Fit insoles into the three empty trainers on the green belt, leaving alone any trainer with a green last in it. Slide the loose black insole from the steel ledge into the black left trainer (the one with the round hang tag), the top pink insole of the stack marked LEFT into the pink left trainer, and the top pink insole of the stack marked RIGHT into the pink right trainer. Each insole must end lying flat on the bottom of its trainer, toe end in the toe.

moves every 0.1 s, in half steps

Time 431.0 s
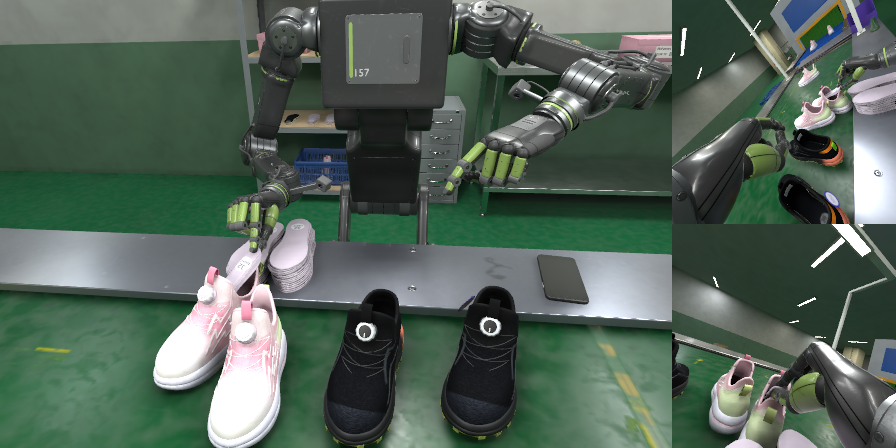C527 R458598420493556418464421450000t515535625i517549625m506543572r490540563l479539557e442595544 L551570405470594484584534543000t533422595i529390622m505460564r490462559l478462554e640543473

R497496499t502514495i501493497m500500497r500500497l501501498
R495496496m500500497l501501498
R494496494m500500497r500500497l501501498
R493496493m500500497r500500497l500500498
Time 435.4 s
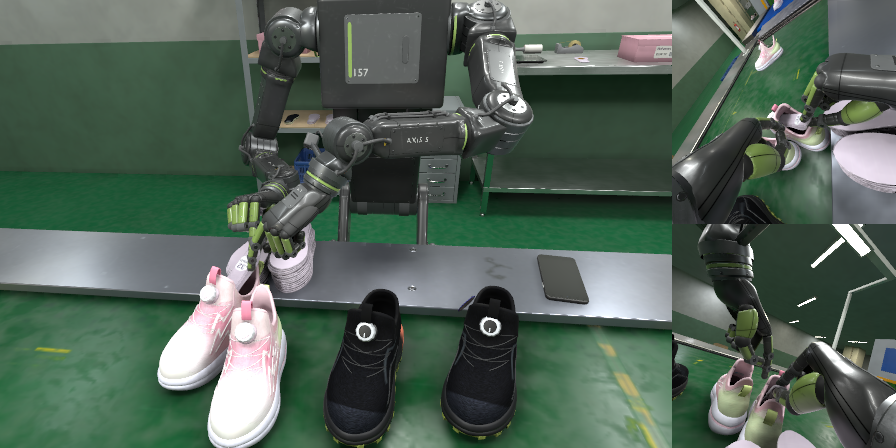C527 R457598420493556417464421450000t515537624i517551625m506545563r489543556l478542551e443595544 L474599409500600500590500543000t533422595i529390622m505460564r490462559l478462554e568553445

L497520499
L500518500
Rt504514495 L498518501
L497518499
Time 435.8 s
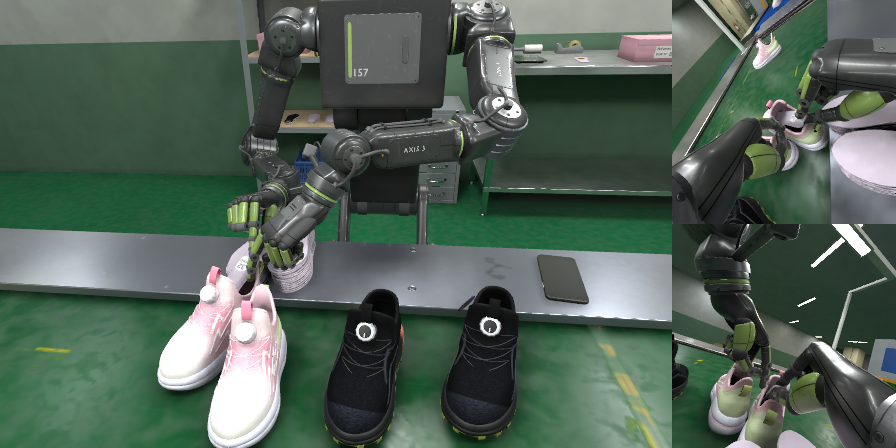C527 R457598420493556417464421450000t515537624i517551625m506545563r489543556l478542551e443595544 L473604409500600500590500543000t533422595i529390622m505460564r490462559l478462554e566555447

L497516499
L498512501
L498512501
L498512501500500500500
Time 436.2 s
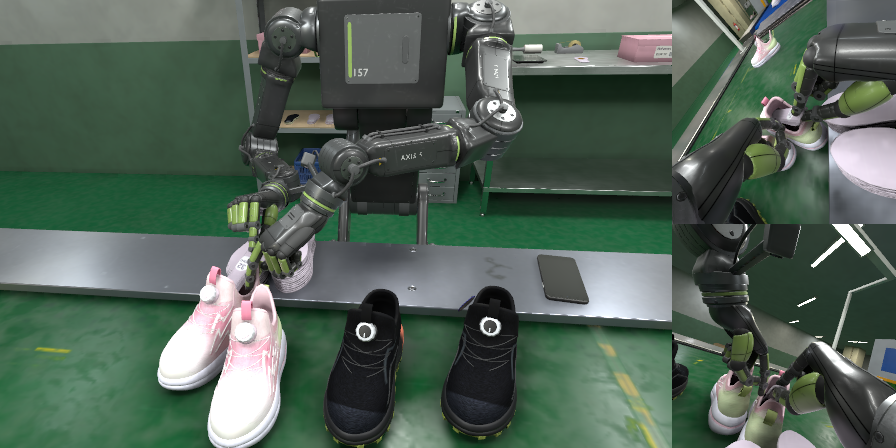C527 R457598420493556417464421450000t515537624i517551625m506545563r489543556l478542551e443595544 L472607409500600500590500543000t533422595i529390622m505460564r490462559l478462554e565557448

hold
hold
L502498503
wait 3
L502494503
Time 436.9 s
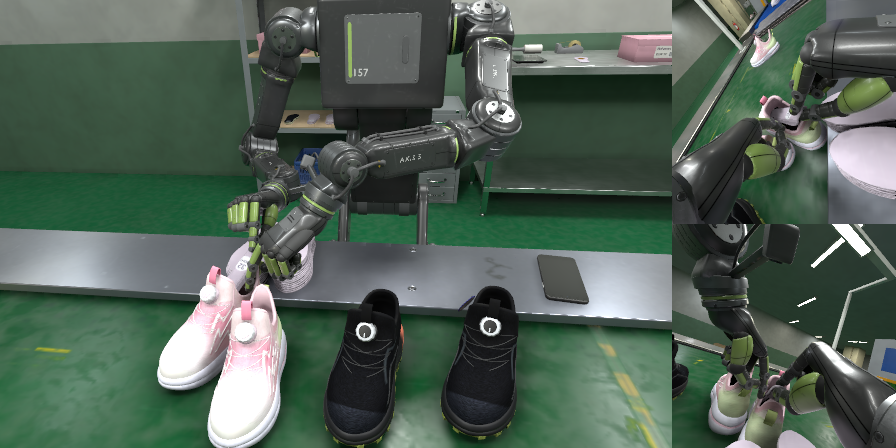C527 R457598420493556417464421450000t515537624i517551625m506545563r489543556l478542551e443595544 L472608409500600500590500543000t533422595i528391622m505460564r490462559l478462554e564557448

L502492503i501499499
L502492503
L502492506
L500494507
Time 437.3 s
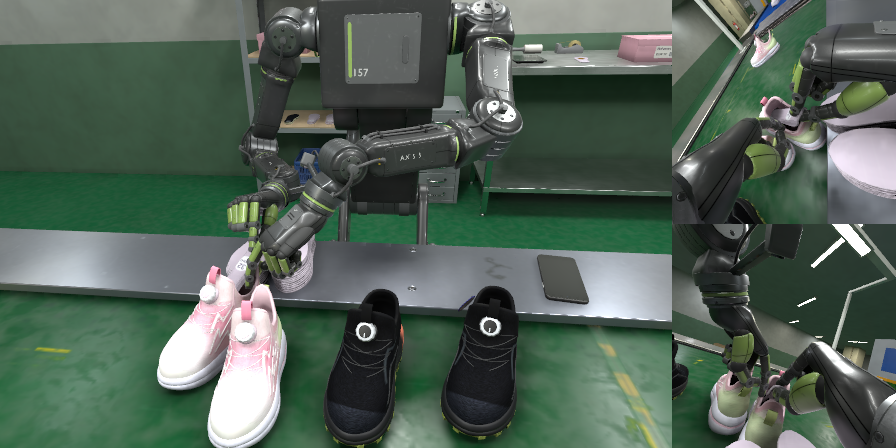C527 R457598420493556418464421450000t515537624i517551625m506545563r489543556l478542551e443595544 L472607409500600500590500543000t533422595i529391621m505460564r490462559l478462554e565557448

L500498507i501500500
hold
hold
Li501500501
